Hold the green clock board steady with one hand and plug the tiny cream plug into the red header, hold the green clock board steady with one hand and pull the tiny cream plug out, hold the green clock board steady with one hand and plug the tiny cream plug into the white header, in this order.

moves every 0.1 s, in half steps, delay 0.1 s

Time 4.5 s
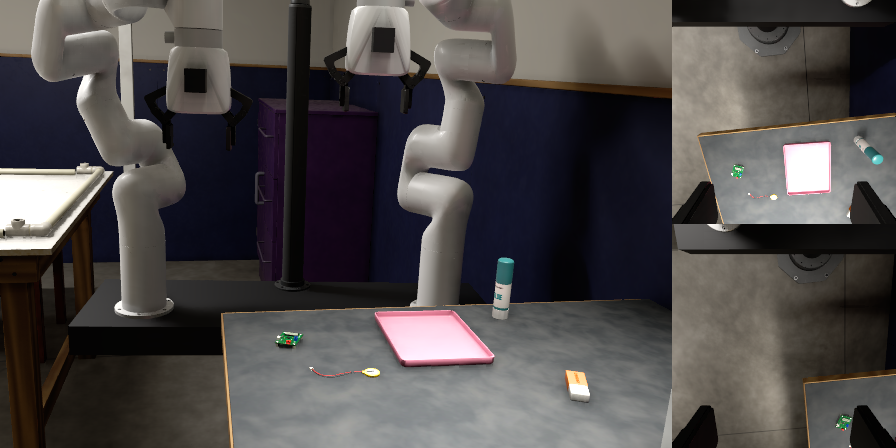C514 R446535518500600500600500509089e374498591 L517517519500600500600500509089e568493601

hold
R504502495500504500500 L499504497502496501500
R508502490500510500500 L497508497504488501500
R515506476502520501500 L493518491508476501500
R525510462502532501500 L488530487514462503500
R537518445503546499500 L480546478521444508500
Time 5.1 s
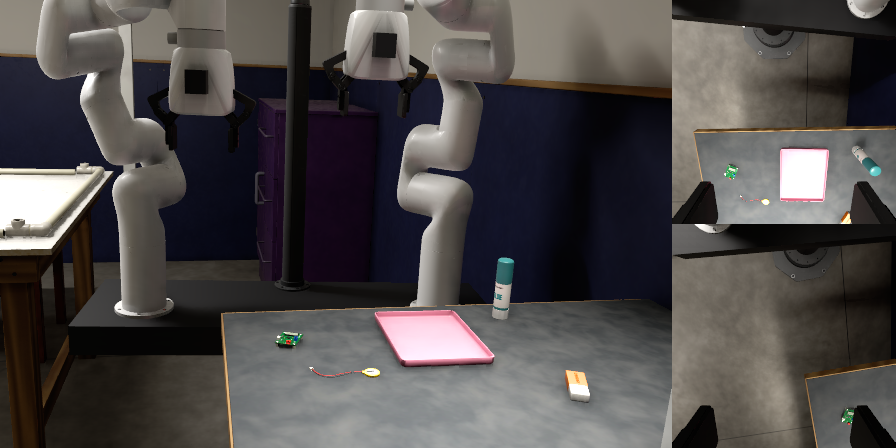C514 R448535515500600500600500498089e377497590 L516519517499600504598500521089e566493600

R547520430503560499500 L476556472526428512500
R555524416503574499500 L469564467527414519500
R563530410503580499500 L468572465527406525500
R565532405503586497500 L466574460522400532500
R566536403501584496500 L465576455518398537500
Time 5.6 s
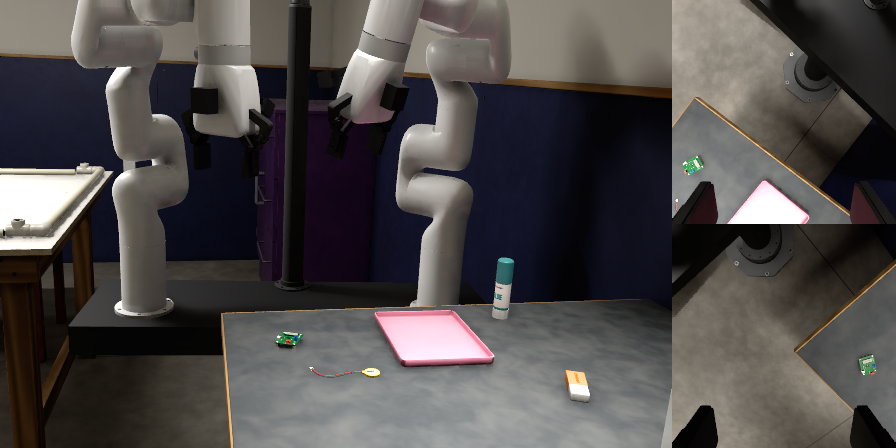C514 R462542495502600503580501440089e399493581 L509535509475595518558500581089e563493594

R563538404501584496500 L465574457511398540500
R564538406500584494460 L467572456502398541460
R564544406500586494460 L469574452494398540460
R562546406500586496460 L467574451488398538460
R554546418500574496460e568552444 L475564457484410532465
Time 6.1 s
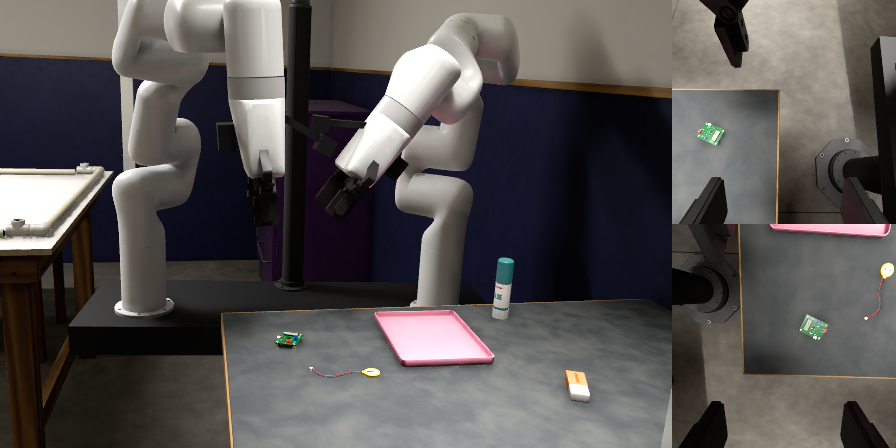C514 R479552470507600502515501401070e424501564 L500555497441579483471499596070e570493605

R544542433498562495460 L483554464482424525500
R537534445498552495472 L488542468480434518500
R533528452497546497500 L486538474482444515500
R523526468499532497500 L493524485486460510500e495500438
R513514481497518497500 L498516493490474503500e512502438
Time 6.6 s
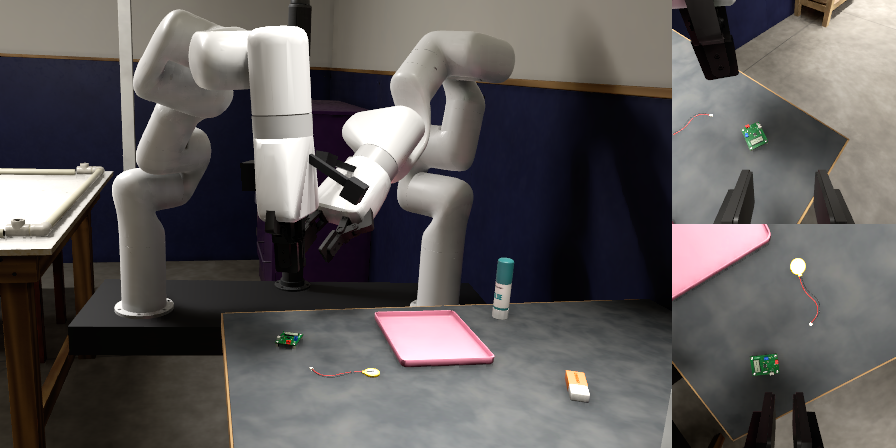C514 R489562454508600497465500406012e437513551 L496567488451562439422498562044e568493603

R507508488498512499500 L501518492494482500500e506504449
R505514491500510500500 L495520492494484498500e492504463
R508512490500512500500 L496510492493486502500
R508508490499512497500 L494508493495486502500
R509510488498512499500 L496510494495486502500
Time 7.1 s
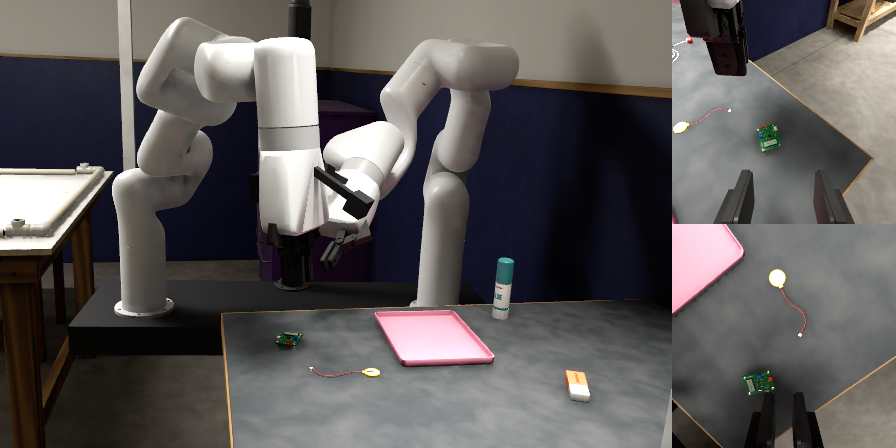C514 R492565451509599495453500412012e439517548 L495571485462558428412500547044e566494592

R506514489500512500500 L496508494495486502500
R509510488500512500500 L500510494495486502500
R506508489498512499500 L496508494493486502500
R506512489498512499500 L496510494493486502500
R508512490501512498500 L496508492495486502500
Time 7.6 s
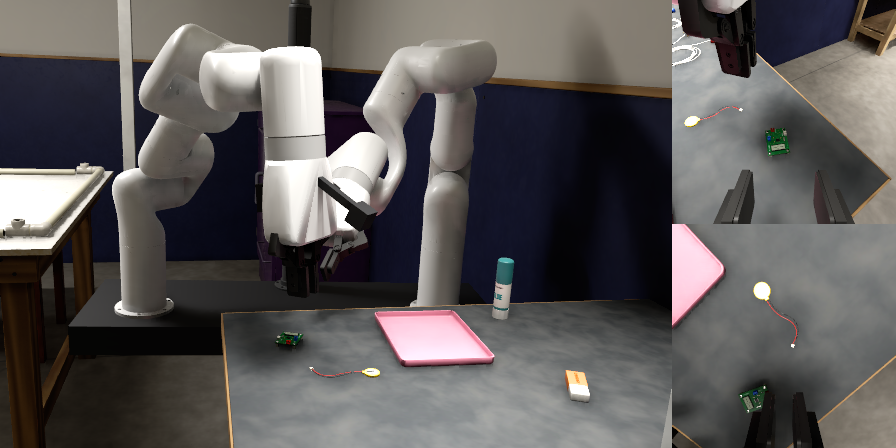C514 R494568448509599493443500418012e441520546 L494573484470554421407501536044e554494593

R509510488501512498500 L499508491495486502500
R507516486500516500500 L495510490492486504500
R518542475498536499500 L493528478483484505500
R524568464498554499500 L488546464476486506500
R518576468498546499500 L485554465481492506500
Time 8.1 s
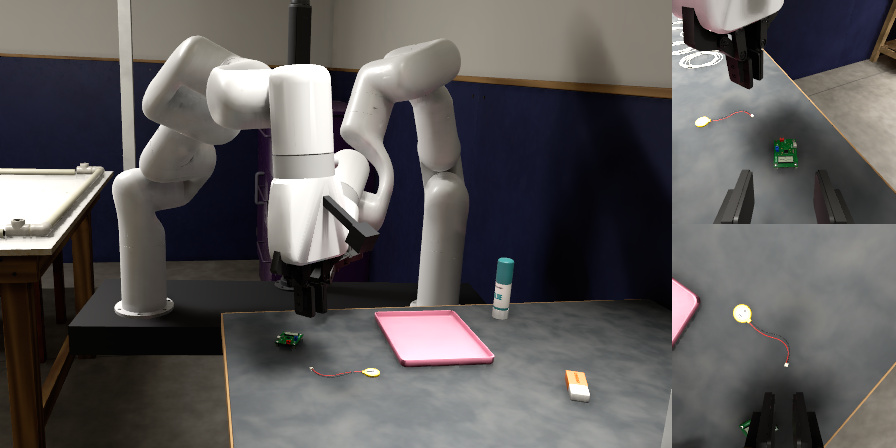C514 R497575443508599491427500431012e442524543 L493578480479545413403501524044e540498595

R512560479497528497500 L491544471488498504500
R505540491496514499500 L494526481493502502500
R503528497500504500500 L499518487
R504514501
hold
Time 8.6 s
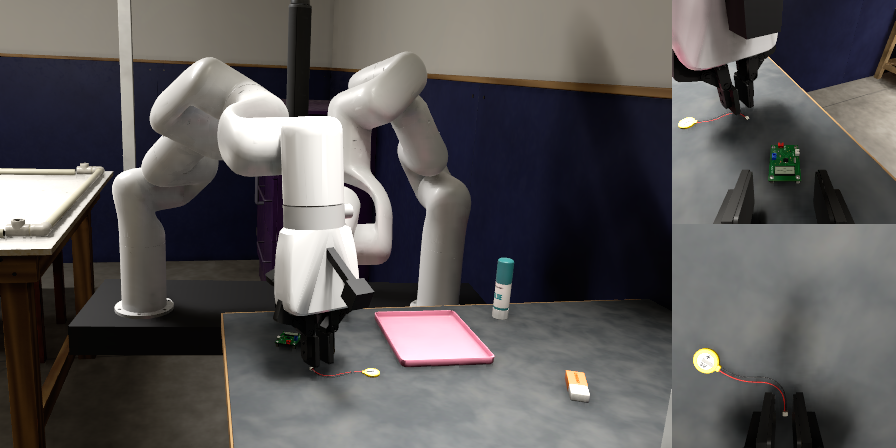C514 R499587440507599490416500447012e446531541 L491586474480538410402500522044e523508588

hold
L500500500
hold
R500500500 L500502496
R498502499 L496506488
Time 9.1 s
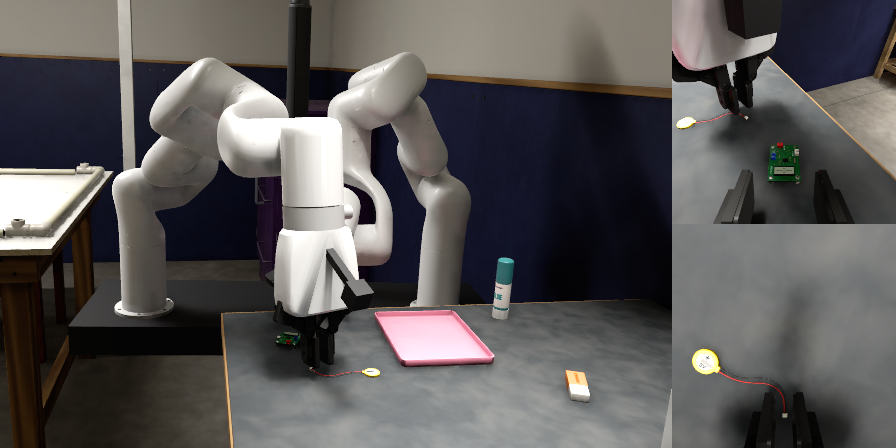C514 R499587440507599489416500446012e446531541 L491586473480538410402500522044e522508588

R498506499 L494510476
R500508500498500499500 L493512468
R502510501 L496510464
R500510500 L493508472499500502500
R497510497499500502500 L496506482
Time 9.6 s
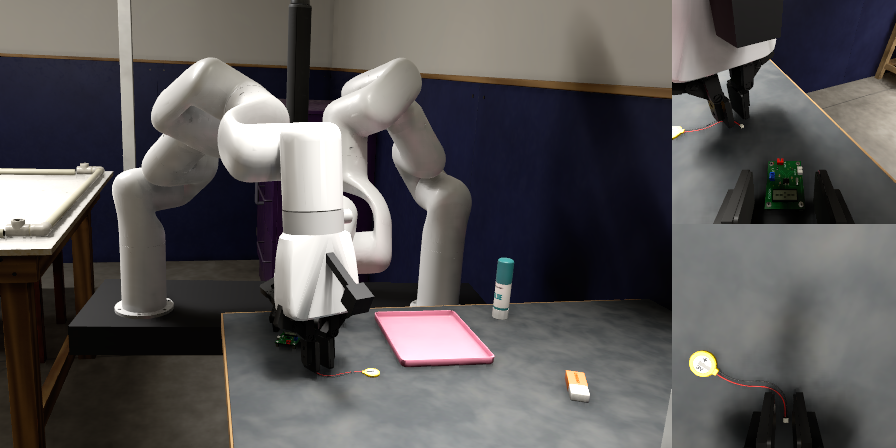C514 R499589440507599489416500446012e446530542 L490589467480538410402500522044e520511584

R498508499
L501500498
R500500500
hold
L500500500500500500460
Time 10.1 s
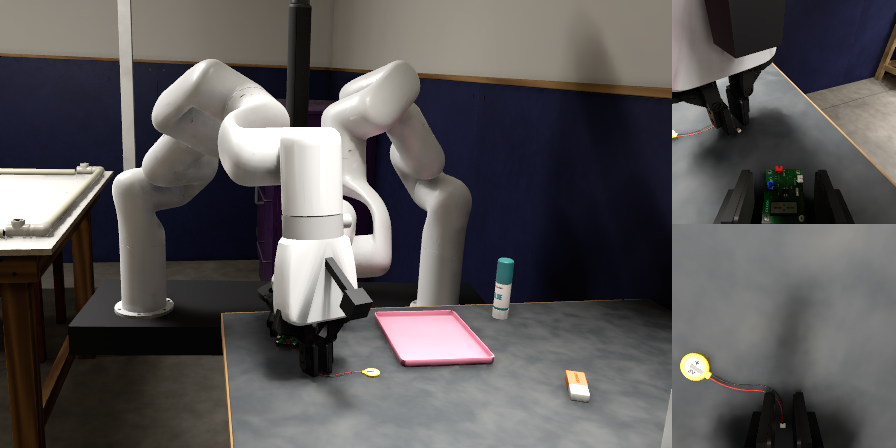C514 R499590439507599488416499446012e447530542 L489589465479537409402499522044e519513582

L500498500500500500460
L500498500500500500460
L500500500500500500471
hold
hold
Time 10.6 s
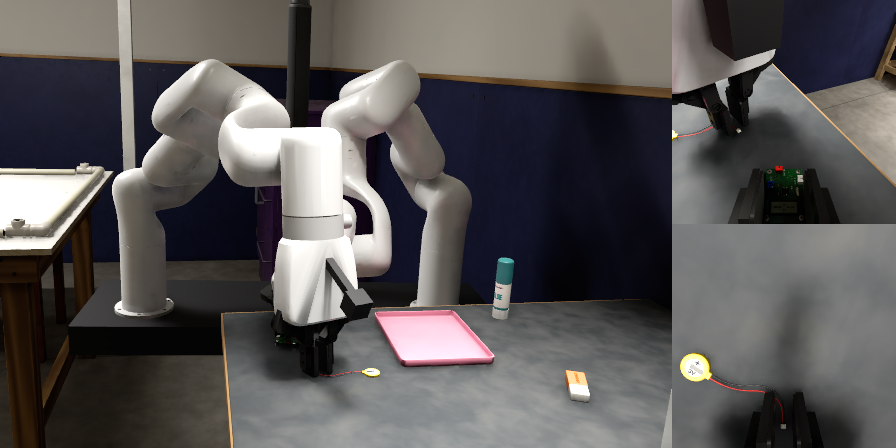C514 R499590439507599488416499446012e447530542 L489589465479537410402500522029e519513582

hold
hold
R502500501
hold
R502502501
hold
R500502500500500500487
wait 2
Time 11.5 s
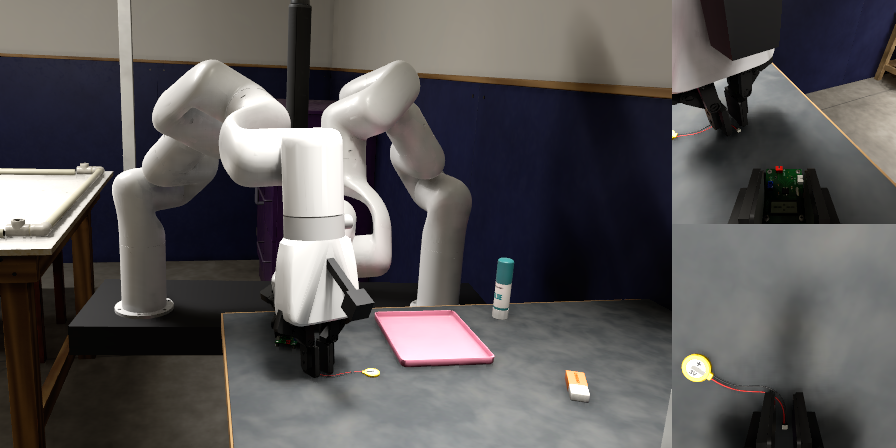C514 R499590440507599488416499446010e447530542 L489589465479537410402500522029e519513582

hold
hold
hold
Le505498493
Le514494484
Le523490479
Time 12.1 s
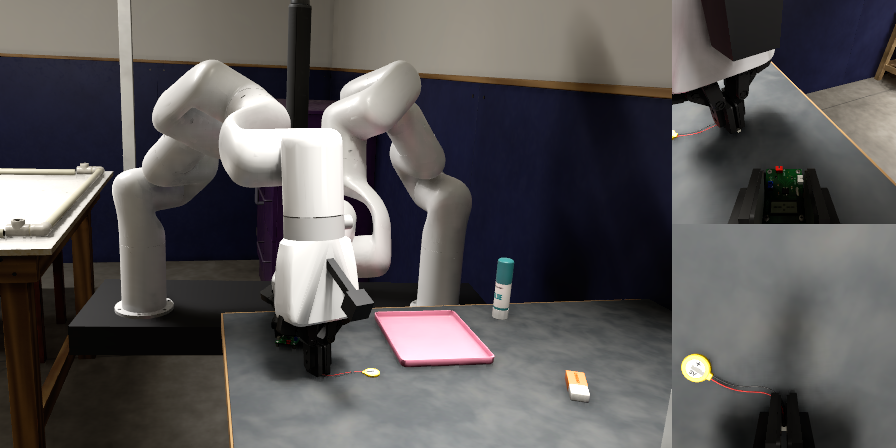C514 R499590440507599488416499446003e447530542 L489589465480537409402500522029e520512580

Le524492475
R495494507 L499498502498494499500
R491484518500502500500e504476525 L498498506500486500500e488506510
R485480535500510500500e505458544 L493500514500476500500
R479486550501520498500e501446560 L493500519498464499500
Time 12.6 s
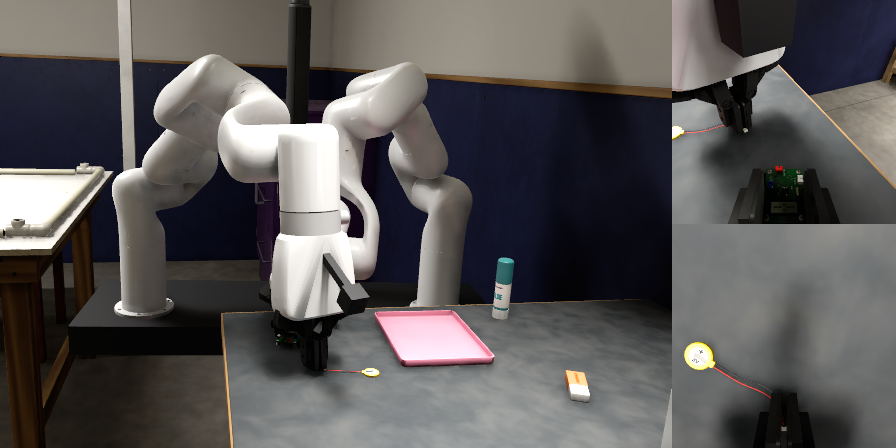C514 R498588443507599488414500449003e447525547 L489589466487537408401499513029e520512580

R472498558500528500500 L489500524498458499500e428550550
R472500560500530500500 L486498527500454500500e436558530
R479504558500526500500 L488502526501458498500
R479506550502524501500 L489508524503466499500
R488504532500518500500 L495508513503478499500
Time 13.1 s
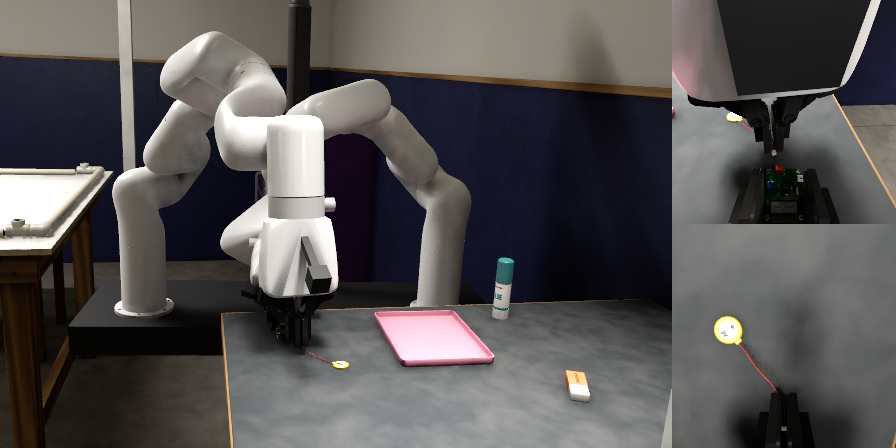C514 R491588458505599487404501471003e445513562 L486589472518536409402499480029e507524585

R497502508 L504502495
R503502486 L504502482500496500500
R509500471 L508500473500498500500
R509500469 L507498470
R508500473 L505498474
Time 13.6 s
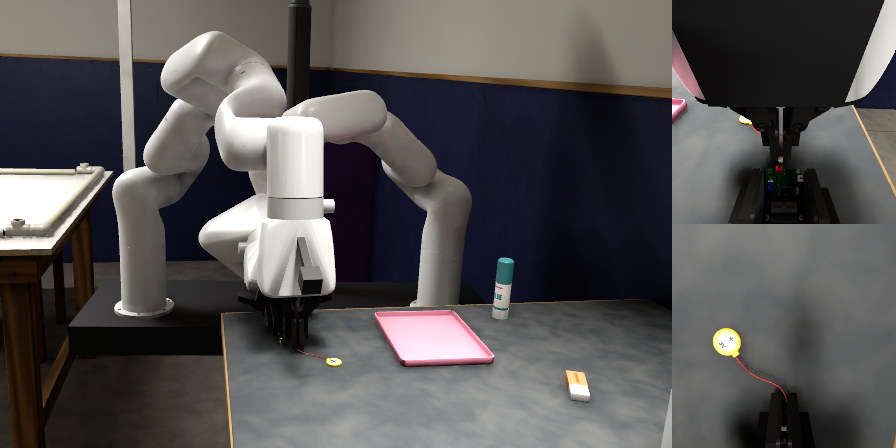C514 R492589455504599487403500474003e446515560 L487589467523537410403500475029e506527580

R504500482 L504502482
R502500494 L501500492
R501498503
hold
R499500502
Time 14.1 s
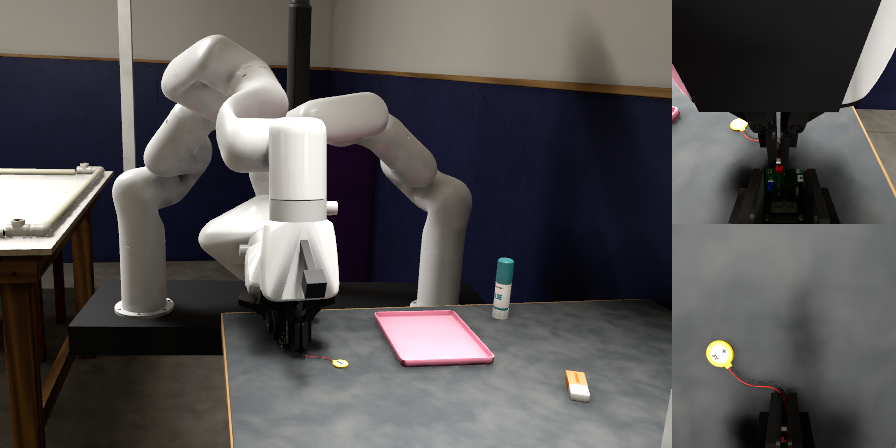C514 R492589453504599487403501474003e447517558 L488589465523537410403500475029e506528579

hold
hold
hold
R497498501498498499500
hold
R499498502
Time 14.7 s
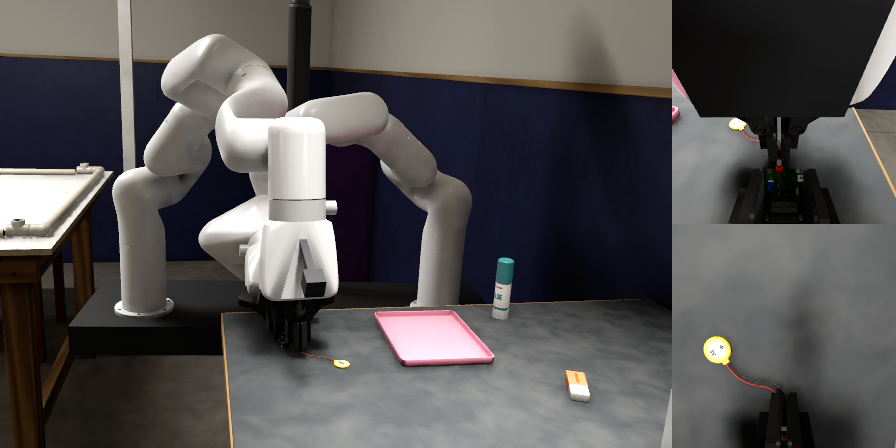C514 R492588453505599486404501473003e446516559 L488589465523537410403500475029e506528579

R501502503
hold
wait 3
R498500499499500502500
R499500502
hold
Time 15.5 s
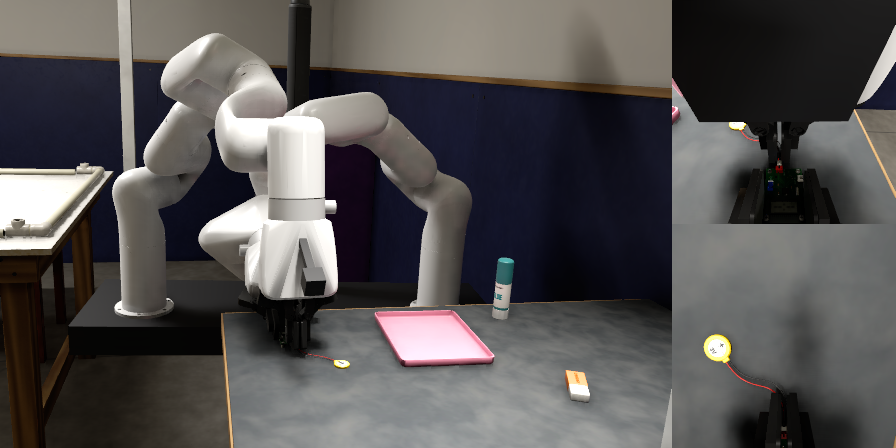C514 R492588454504599486404500473003e446516559 L488589465523537410403500475029e506528579

R499500504
R496498505
hold
R501500503
hold
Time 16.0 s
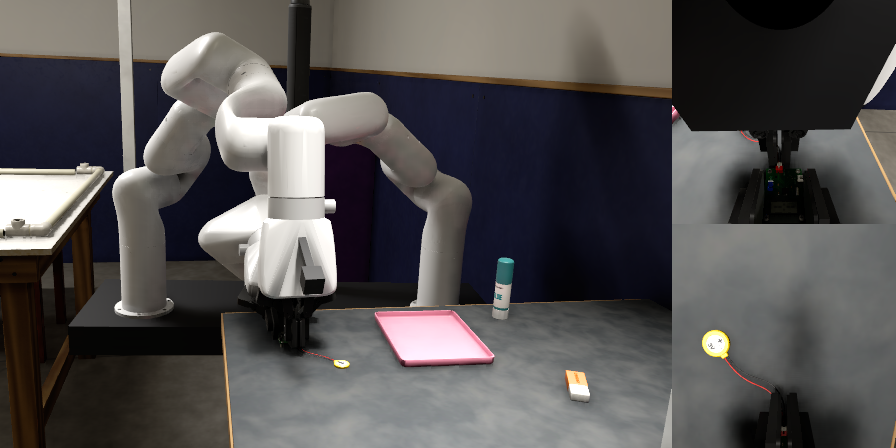C514 R491588454504599485404500473003e446515560 L488589465523537410403500475029e506528579

hold
hold
R500500500500498500512
hold
hold
